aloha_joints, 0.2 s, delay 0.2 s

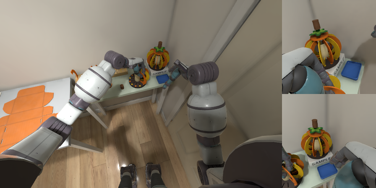R joints 10 13 1 133 15 -93 49, 537 -196 211, 12 46 -88, 88 -46 -12, 119, tips 21 -14 152, 30 130 154, 6 130 155. L joints 39 23 -39 99 47 -62 14, 651 -46 126, -13 -32 -94, -84 54 -7, 0, tips 22 -44 152, 24 -72 155, 9 -53 87. Torso joints 554. Base. Camera 115 -4 758, 51 -3 -86, -6 -100 0
[0.676, 0.394, -0.685, 1.723, 0.822, -1.089, 0.236, 0.00, 0.022, -0.044, 0.152, 0.024, -0.072, 0.155, 0.009, -0.053, 0.087, 0.178, 0.225, 0.010, 2.327, 0.268, -1.620, 0.859, 1.00, 0.021, -0.014, 0.152, 0.030, 0.130, 0.154, 0.006, 0.130, 0.155, 0.554, 0.000, 0.000, 0.000]

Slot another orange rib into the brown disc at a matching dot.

[0.687, 0.396, -0.680, 1.753, 0.820, -1.118, 0.261, 0.00, 0.021, -0.044, 0.153, 0.024, -0.073, 0.155, 0.009, -0.054, 0.091, 0.178, 0.225, 0.010, 2.327, 0.268, -1.619, 0.859, 1.00, 0.021, -0.014, 0.152, 0.030, 0.130, 0.154, 0.006, 0.130, 0.155, 0.554, 0.000, 0.000, 0.000]
